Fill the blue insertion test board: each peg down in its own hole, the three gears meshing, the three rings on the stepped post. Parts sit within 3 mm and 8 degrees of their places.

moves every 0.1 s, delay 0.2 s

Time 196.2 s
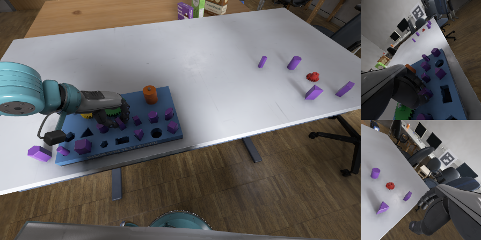C557 R626564326500600499586501551044t515517624i521576626m504576625e628523243 L452591308502600501426502433012t515467624i521439626m504440626e367541260

R536524538501492499500 L498489500500499500500t500503500m500497500
R530535532501493500500 L496479501500498500500i500498500
R521541522501495500500 L488467502500496500500
R513540513501497499500 L479458503500493500500t500501500m500499500
R506531506 L469457504499490500500
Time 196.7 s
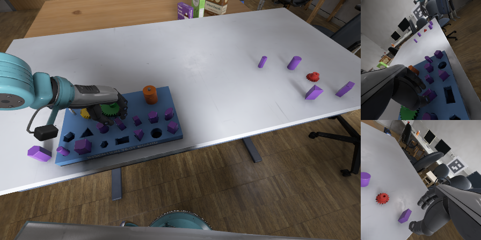C557 R645575345499600499578501562044t515517624i521577626m504576625e624523255 L451585308502600502427503431019t515470624i521436625m504436626e367540259

R502520502 L460463505499488500500t500501500
R501509501 L453472506499485501500
R500503500 L448481507499483501500
L446490507499483501500
L445496507499482501500
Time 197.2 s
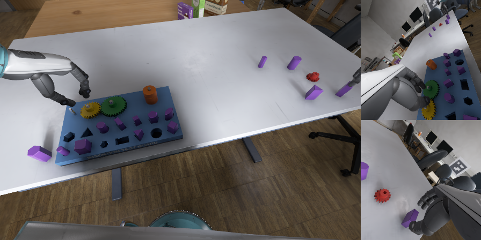C557 R647587348500600500577500564044t515517624i521577626m504576625e622528259 L431566311501600501444502417020t515471624i521436625m504435626e362532246

L445499507499482501500
L446500508500483501500e499499478
L452501507500485501500e500501483
R500500500 L460500506500487501500
L472500503499490501500
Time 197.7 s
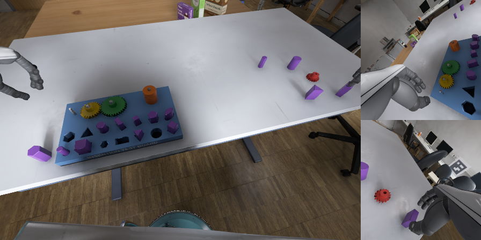C557 R647586348500600500577500564044t515517624i521577626m504576625e622528259 L403564315500600500472500404020t515471624i521436625m504435626e360530231

L482500502500494500500
hold
hold
L500500500
hold
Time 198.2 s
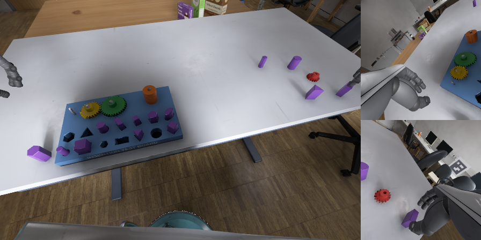C557 R647586347500600500577500564044t515517624i521577626m504576625e622528259 L392564316500600500484500401020t515471624i521436625m504435626e361530226

hold
R501506499500499501500
R502512499501498501500t500503500i500496500m500497500e501502499
R502515499t500506500i500494500m500495500e500501501
R500514500500499500500i500494500m500495500e499503501
R499510500t500504500i500494500m500495500
R500506500t500504500i500499500m500495500
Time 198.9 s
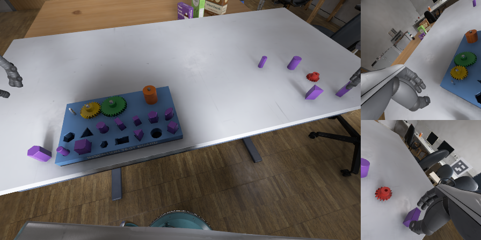C557 R648591347500600500576500565039t515520624i521573626m504574625e622528259 L392564316500600500484500401020t515471624i521436625m504435626e360530226

Rt501506499i500495499m500499499
Rt501513497i500491497m500498498
Rt502519495i499487496m500495498
hold
Rt502519496i499487497m500494499
R499494499
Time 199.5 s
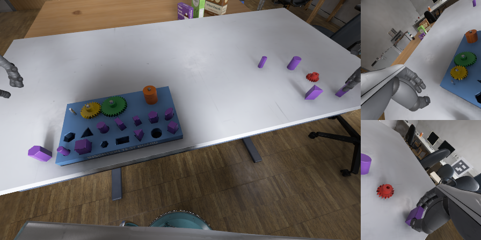C557 R647593347500600500576500565031t515523624i521569625m504570625e622530260 L392565316500600500484500401020t515471624i521436625m504435626e361530226

R497482499500499500500
R490469497500496500500
R478460494500491500500
R467460491500487500500t501517496i500487497
R458465489500483500500
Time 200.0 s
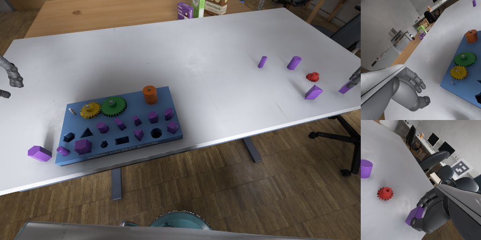C557 R645587347500600500574500567031t515524624i521569625m504570625e623528257 L392565316500600500484500401020t515471624i521436625m504435626e360530226

R453474487500481500500t501516496i500488497e507493482
R450482486500480500500i500489497m500495498e505495484 Le500503501
R449490486499480501500t501515496e504498488
R449496486499480501500e503502492
R449498486499479501500e503501494
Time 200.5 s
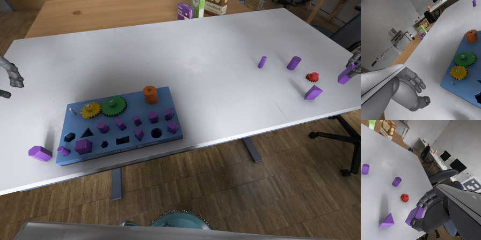C557 R624571341500600501551499586031t515524624i521569626m504570625e627524248 L392565316500600500484500401020t515471624i521436625m504435626e361530227

R449500486499479500500t502517496i499489497m500495499e501499497
R449501486499480500500t502519495i499488497e500498500
R449501486500480501500e500499502
R450501486500480501500e498499505
R450500486499480501500e497497508
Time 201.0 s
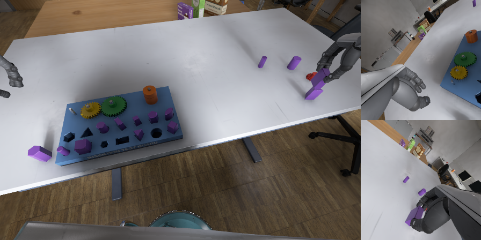C557 R598569334501600500517500599031t515523624i521569625m504570625e628524245 L392565316500600500484500401020t515471624i521436625m504435626e361530227

R449500487499480501500t502518495e494495511
R449500487500480500500e494493513
R450500486500480500500e493493515
R450500486499480501500e491491517
R450500486499480501500
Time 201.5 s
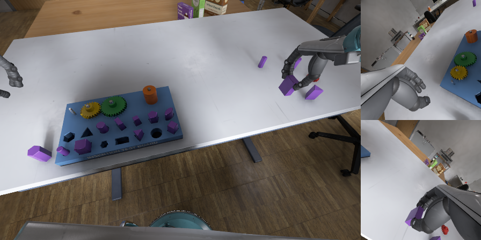C557 R571569327500600500481500598031t515524624i521569625m504570625e626521250 L392564316500600500484500401020t515471624i521436625m504435626e361530227

R450500486500480500500
R450500486500480500500
R450500486500480501500
R450500487500480501500
R450501487500480500500e476491529
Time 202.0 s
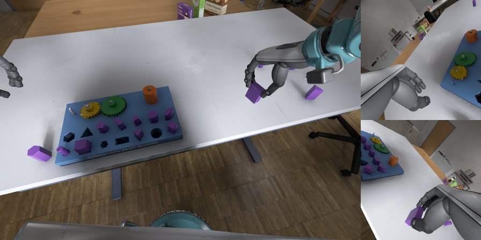C557 R545569319501600500447501585031t515524624i521569625m504570625e620517261 L392564316500600500484500401020t515471624i521436625m504435626e361530227

R450500487500480500500e471490529
R450500486499480500500e470491528
R450500486499480501500
R451500486500480501500
R450500486500480501500
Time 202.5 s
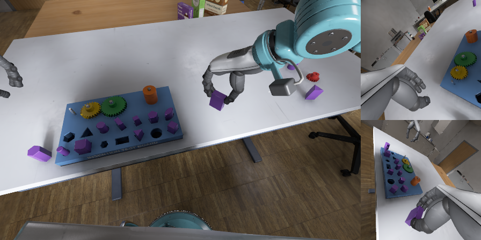C557 R519570313501600500420501560031t515524624i521569625m504570625e606513276 L392564316500600500484500401020t515471624i521436625m504435626e361530227

R450500486500480500500
R450500486500480500500e459501522
R450501486500480500500e456503520
R450502487500480501500e454508518
R450505487500480501500e452513516
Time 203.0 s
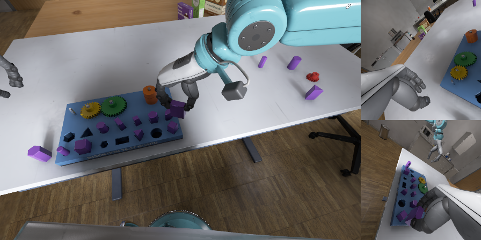C557 R492570305501600499404502528031t515524624i521569625m504570625e586513289 L392564316500600500484500401020t515471624i521436625m504435626e361530227

R451510486500481501500e451516513
R451516486500481500500e449521510
R456520488500483500500e453522506
R464524490500486501500e462525503
R477524493500490501500e475527501
